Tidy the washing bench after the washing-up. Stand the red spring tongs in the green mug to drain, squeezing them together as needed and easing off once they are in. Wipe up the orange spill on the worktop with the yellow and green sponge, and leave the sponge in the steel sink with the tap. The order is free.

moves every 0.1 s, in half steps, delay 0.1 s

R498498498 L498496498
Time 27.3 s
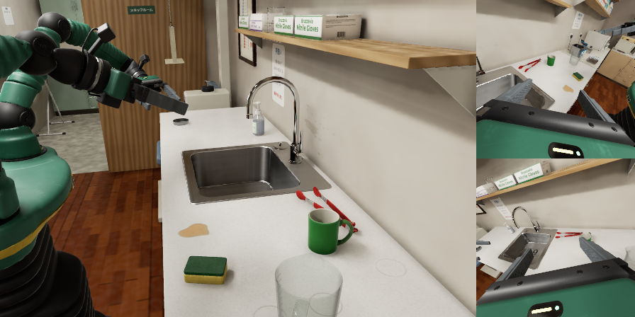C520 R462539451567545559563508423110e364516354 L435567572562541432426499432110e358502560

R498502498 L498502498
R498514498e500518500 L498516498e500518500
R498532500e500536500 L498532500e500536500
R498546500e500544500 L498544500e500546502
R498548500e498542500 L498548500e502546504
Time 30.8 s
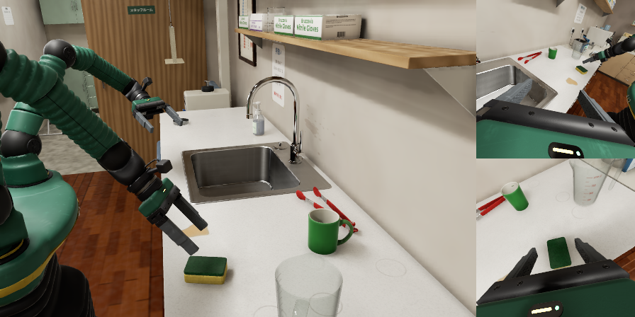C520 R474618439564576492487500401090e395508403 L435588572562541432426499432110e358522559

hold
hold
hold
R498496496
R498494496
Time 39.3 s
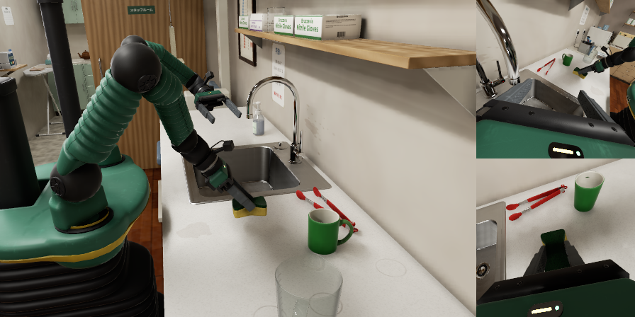C520 R506625494564577506509500400042e450518434 L488587595554541426419499441110e409522590

R498496532500496500500
R496494562500492500500
R498494588500490500500e537524545
R497494602500488500500e542530553
R496492608502486500500e538530557
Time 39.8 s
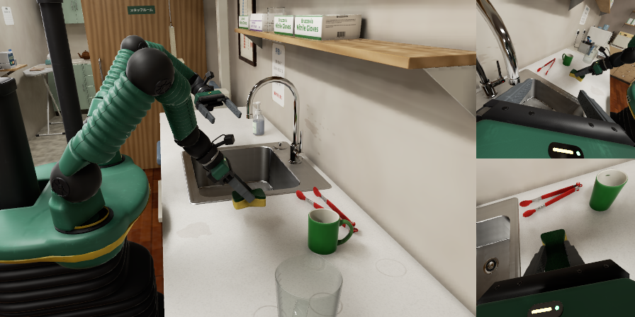C520 R506625509563577509515499401042e455521441 L488588595554541426419499441110e409522590

R496492610502486498500e534530561
R496492608502486498500e530534564
R496492608502486500500e524536564
R496492610502486500500e519536566
R496492610500484498500e515538567
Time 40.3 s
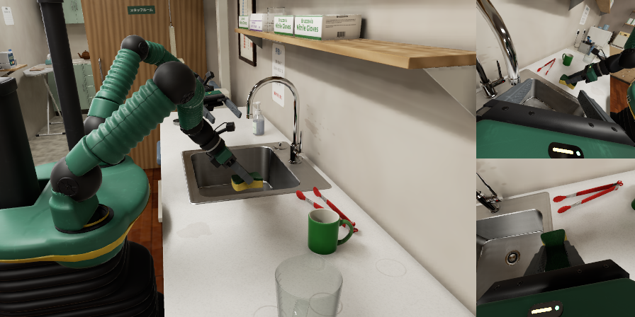C520 R505624539561577517527500404042e464530458 L488588595554541426419499441110e409522590

R498492610502484498500e511540567
R498498608502486500500e507544569
R500506606502486500500e505550571
R503528598502486498500e503560570
R508550587502488498500e503570568
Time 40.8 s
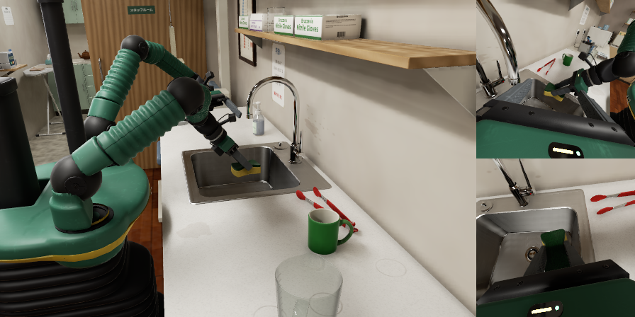C520 R505625569558577525539499408042e466541477 L488588595554541426419499441110e409522590

R511572565502492498500e504574558
R515588543504494498500e505572546
R516598523e506572534
R517602511e504574528
R518604507e500576526
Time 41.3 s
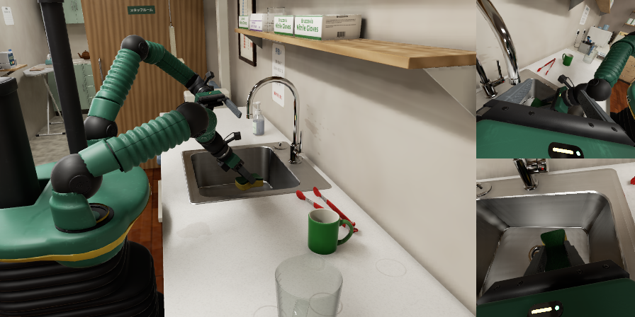C520 R508648582557577528544500410042e467560491 L488588595554541426419499441110e409521590

R518602505e496578528
R516594503e494578524
R514582501
R510562501
R506542498
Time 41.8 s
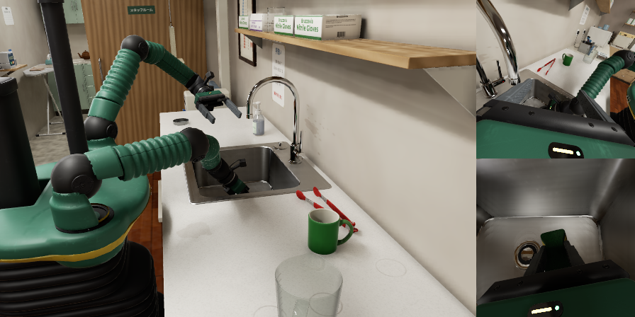C520 R512674584557577528544500410042e465579498 L488588595554541426419499441110e409521590

R504526500
R502514498
R500504498
hold
hold
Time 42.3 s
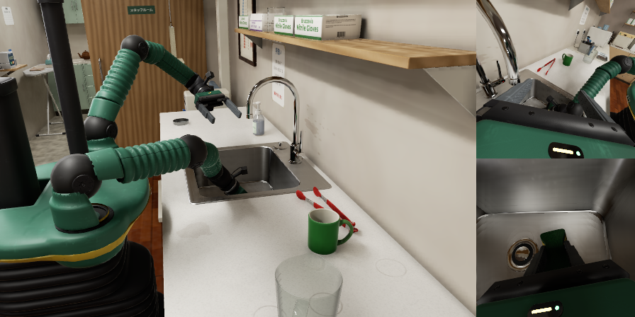C520 R513680585557577529545500411042e464585499 L488587595554541426419499441110e409521590

hold
R498498496500500500536
hold
R500496498
hold
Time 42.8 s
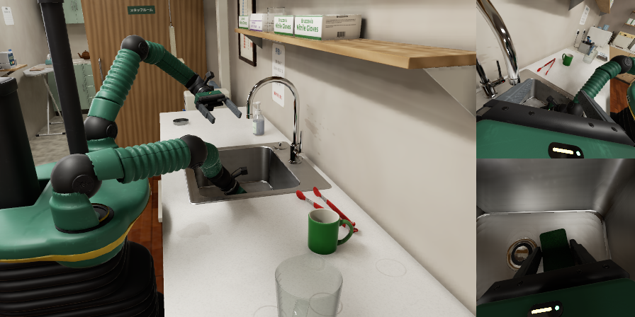C520 R513680585557577529545500411075e464585499 L488588595554541426419499441110e409522590

hold
hold
hold
hold
R496482496
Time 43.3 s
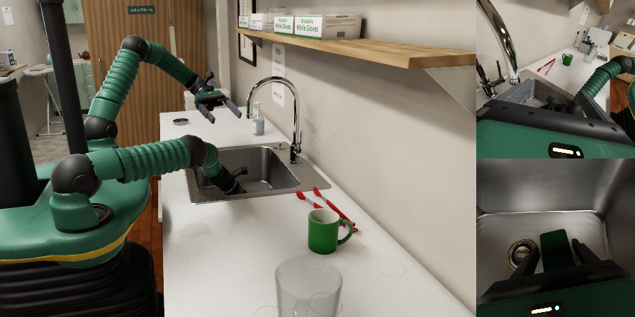C520 R513680585557577529545500411078e464585499 L488588595554541426419499441110e409521590

R494462496
R492434493e511460485
R493410491e516444479
R493394489e512430477
R493388487e506426478
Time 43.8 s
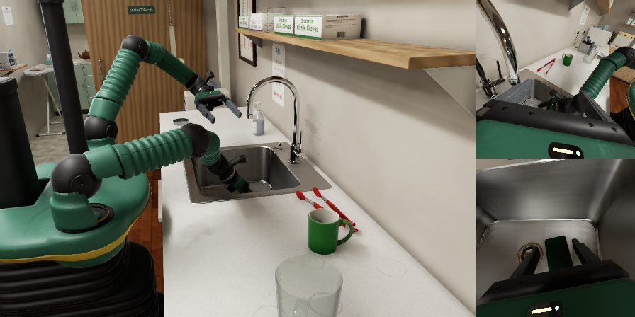C520 R512665584558576529545500411078e467576496 L488587595554540426419499441110e409521590

R493386483500502502500e504428472
R495386480502506502500e502434470
R502390472504510506500e503438464
R511396465507516511500e503444460
R519412455511522515500
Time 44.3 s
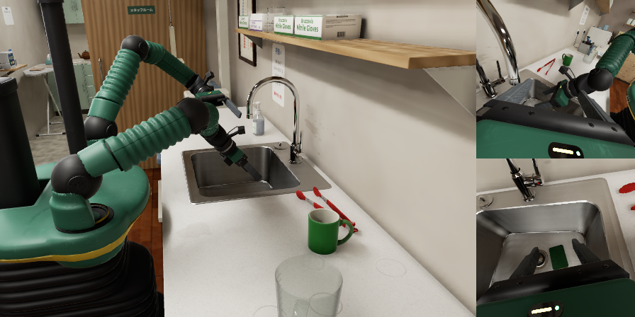C520 R511636579557577528540504408078e468556487 L488587595554540426419499441110e409522590

R526430448513526517500
R532452446515530517500
R534472448515532519500
R534484450515530519500
R533486452515530519500e517508465
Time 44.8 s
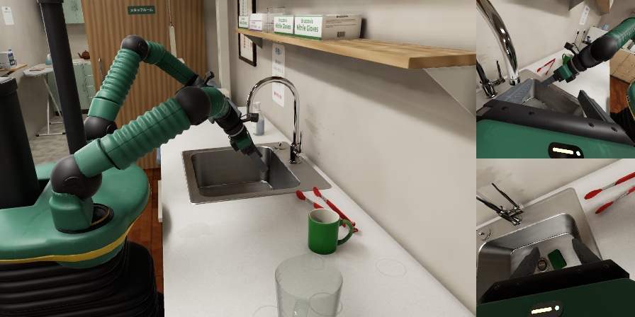C520 R519623566551583525514520403078e470547475 L488587595554540426419499441110e409522590

R531488452515530517500
R531490452515530517500
R531490452515530517500
R531490452515530519500
R531490452515530519500
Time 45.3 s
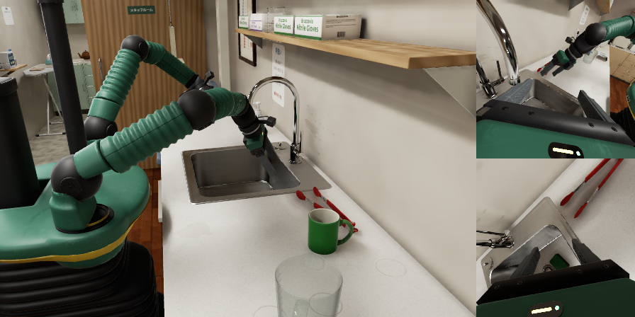C520 R528621554543587523482533407078e473547466 L488588595554541426419499441110e409522590

R532488450517530517500
R532488450517528517500e512512467
R531488452515528517500e512518471
R531488454515530519500
R531490454515530519500
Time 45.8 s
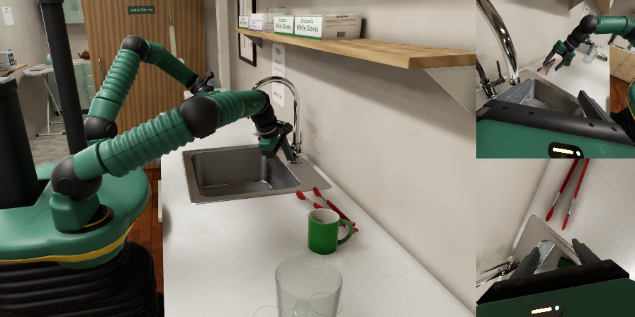C520 R537618542535590525452540422078e476549456 L488588595554541426419499441110e409522590

R531488454515530517500
R531488452515530517500
R531488452517530517500
R531488452515528517500
R531488454515528517500
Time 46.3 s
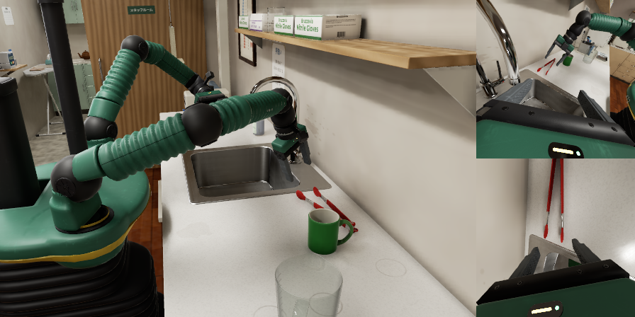C520 R547616530527592530427540445078e478552450 L488587595554541426419499441110e409522590

R533488454515530517500
R531488454515530517500
R531488454517530517500
R531488454517530517500
R531488454515528517500
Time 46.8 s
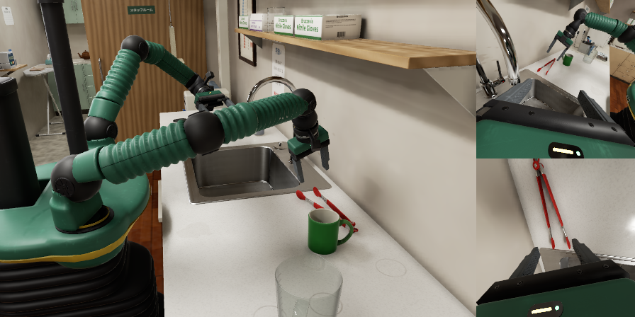C520 R556614518521591536409532473078e479555446 L488588595554541426419499441110e409522590

R531488456515528517500
R529488460513526517500
R520492469509520513500
R511494481506512506500
R503496490504506502500
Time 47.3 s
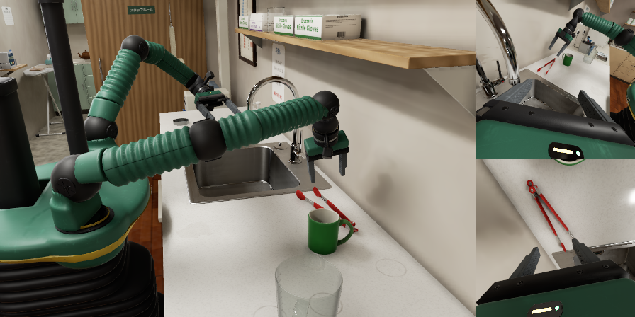C520 R563612509516589542402519497078e480560449 L488588595554541426419499441110e409522590

hold
hold
hold
hold
hold
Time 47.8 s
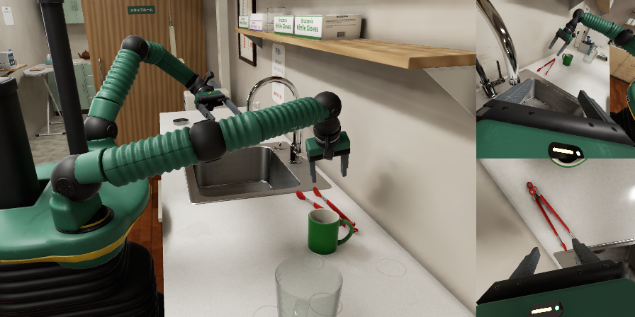C520 R564611508517589543402519499078e481560449 L488588595554541426419499441110e409522590

R496496498
hold
hold
hold
R498512500
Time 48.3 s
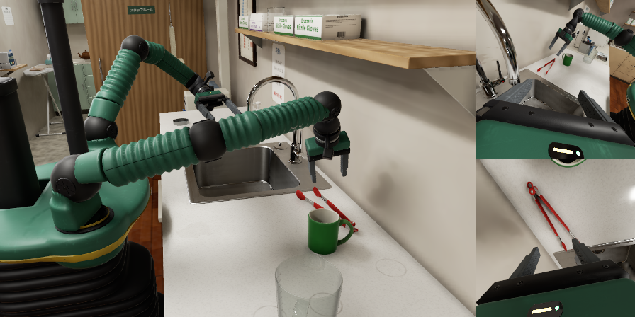C520 R564611508517589543402519499078e480560449 L488588595554541426419499441110e409522590

R498530502
R498554506e509532493
R499570508
R501576508
R502572506
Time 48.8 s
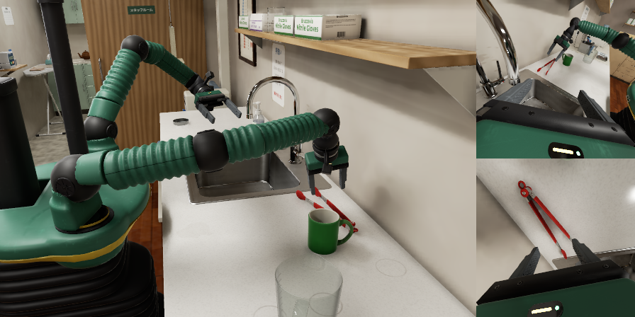C520 R564624510516589543402519499078e482566447 L488588595554541426419499441110e409522590

R502560506
R502544504
R502528500
R500516498
R498504498
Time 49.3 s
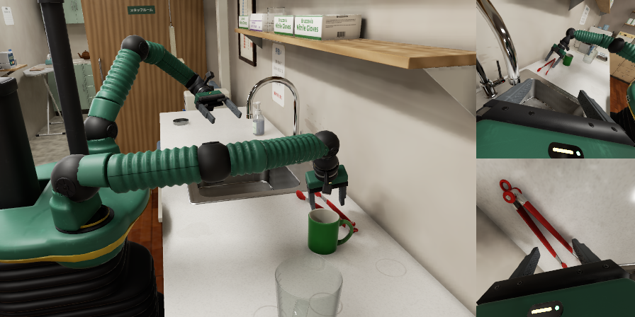C520 R565638512516589543402519499078e483573449 L488588595554541426419499441110e409522590

hold
hold
R498498496500500500460
R498498496500500500460
R496496498500500500460
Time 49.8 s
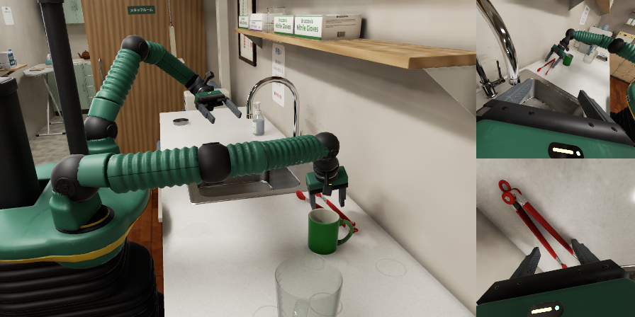C520 R565639512517589543402519499068e483574449 L488588595554541426419499441110e409522590

R496496498500500500460
R496498498500500500490
R496500498500500500490
R498498498500500500490
R498498498500500500490
